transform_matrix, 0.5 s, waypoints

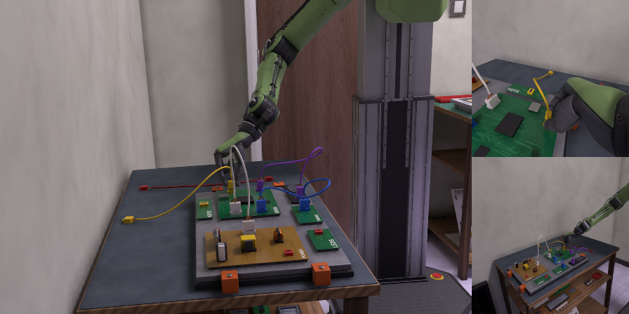R 388 -595 845, 47 0 -88, 4 -100 2, 5, tips 11 32 125, 17 61 126, 7 45 66, -10 42 59. Base. Camera 1671 -613 1271, -96 3 -27, 4 100 -5
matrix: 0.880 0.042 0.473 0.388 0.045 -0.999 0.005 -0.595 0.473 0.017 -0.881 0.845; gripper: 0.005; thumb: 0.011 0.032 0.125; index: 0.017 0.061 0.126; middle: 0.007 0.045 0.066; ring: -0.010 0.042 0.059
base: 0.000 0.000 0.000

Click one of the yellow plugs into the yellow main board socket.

matrix: 0.971 0.092 0.223 0.389 0.109 -0.992 -0.067 -0.595 0.215 0.089 -0.973 0.843; gripper: 0.000; thumb: 0.013 0.043 0.123; index: 0.018 0.052 0.123; middle: 0.007 0.045 0.065
